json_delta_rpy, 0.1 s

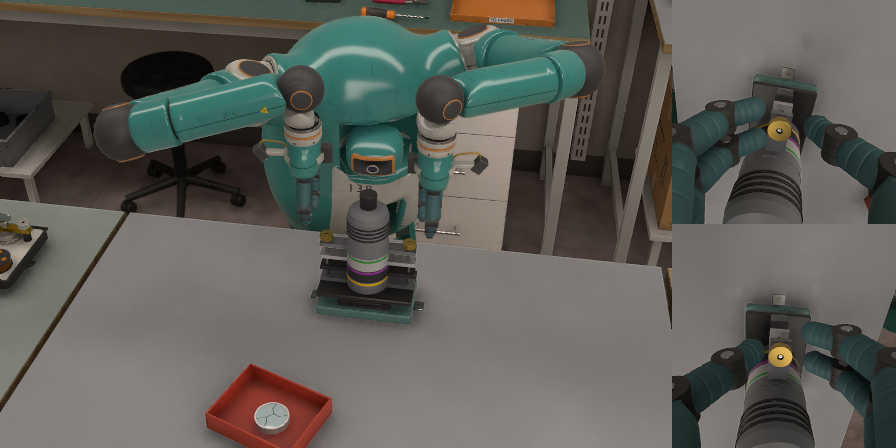R 339 -199 192, -5 1 -100, -95 31 5, 25, tips 0 -22 144, 12 20 145, -12 21 146. L 432 -13 192, -5 0 -100, 94 -34 -5, 25, tips 0 22 144, 12 -20 146, -12 -19 145. Base. Camera 1516 -469 1051, -78 21 -59, 27 96 -2

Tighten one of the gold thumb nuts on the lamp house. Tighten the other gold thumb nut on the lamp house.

{"right": {"position": {"x": -7.1, "y": -13.7, "z": 3.6}, "rotation": {"roll": -0.2, "pitch": -0.7, "yaw": -2.3}, "grip": 0.38, "thumb": {"thumb_x": 0.0, "thumb_y": -0.9, "thumb_z": 0.0}}, "left": {"position": {"x": 6.5, "y": 14.2, "z": 3.5}, "rotation": {"roll": -0.3, "pitch": -0.6, "yaw": -1.9}, "grip": 0.38}}
